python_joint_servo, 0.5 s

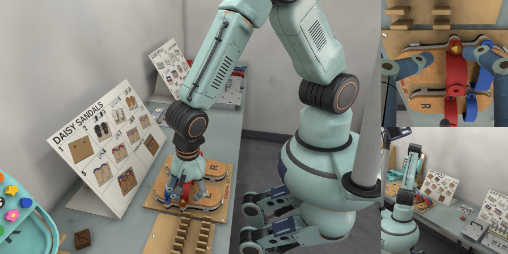R joints -40 26 113 -16 37 83, 322 279 70, 1 -6 -100, 87 -49 4, 98, tips 0 -25 147, 32 16 149, -96 56 128. Torso joints 203. Base. Camera 201 724 587, 21 -81 -54, -97 -24 -1
arm.servo_j([-0.703, 0.451, 1.964, -0.286, 0.643, 1.447])
arm.gripper.move(0.098)
arm.move_thumb(0.000, -0.025, 0.147)
arm.move_index(0.032, 0.016, 0.149)
arm.move_middle(-0.096, 0.056, 0.128)
torso.move(0.203)
base.move(0.000, 0.000, 0.000)

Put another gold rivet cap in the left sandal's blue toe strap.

arm.servo_j([-0.492, 0.329, 2.019, -0.235, 0.677, 1.172])
arm.gripper.move(0.092)
arm.move_index(0.022, 0.012, 0.147)
arm.move_middle(-0.097, 0.057, 0.126)
